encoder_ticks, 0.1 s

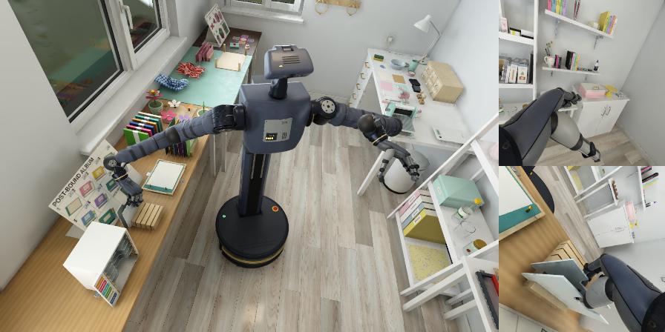R joints -39 39 66 66 90 -93 -141, 135 -678 110, 35 -24 -90, 40 91 -8, 8, tips 15 35 124, 24 59 126, 6 58 125, -10 40 66, -21 39 60. L joints 59 73 -30 141 37 -99 123, 493 330 550, 78 -23 -58, -41 -89 -20, 96, tips 15 12 123, 21 -106 124, 4 -106 125, -13 -107 122, -28 -104 102. Torso joints 771. Base. Camera 996 -380 1263, -65 20 -74, 21 97 8
1602,2490,2800,2802,3070,990,442,8,15,35,124,24,59,126,6,58,125,-10,40,66,-21,39,60,2717,2878,1711,3658,2470,926,3451,96,15,12,123,21,-106,124,4,-106,125,-13,-107,122,-28,-104,102,771,0,0,2048

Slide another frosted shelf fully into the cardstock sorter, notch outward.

1602,2490,2800,2801,3070,990,442,1,15,39,124,24,52,125,6,54,125,-10,40,66,-21,39,60,2717,2878,1711,3658,2470,925,3451,96,15,12,123,21,-106,124,4,-106,125,-13,-107,122,-28,-104,102,771,0,0,2048
